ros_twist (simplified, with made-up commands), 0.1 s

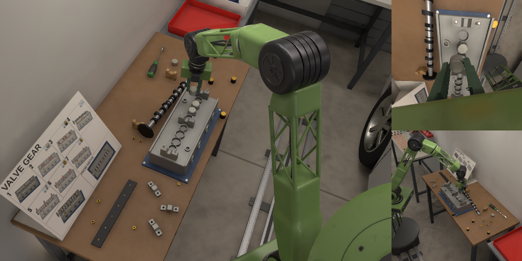R 787 25 188, 0 0 -100, -50 -87 0, 30. Base. Camera -2 524 1205, 48 -33 -81, -44 -89 11

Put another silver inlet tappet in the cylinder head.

twist: {linear: {x: -0.128, y: 0.113, z: -0.008}, angular: {x: 0.00, y: 0.00, z: -0.31}}
gripper: {position: 0.019}
cmd_vel: {linear: {x: 0.000, y: 0.000}, angular: {z: 0.00}}
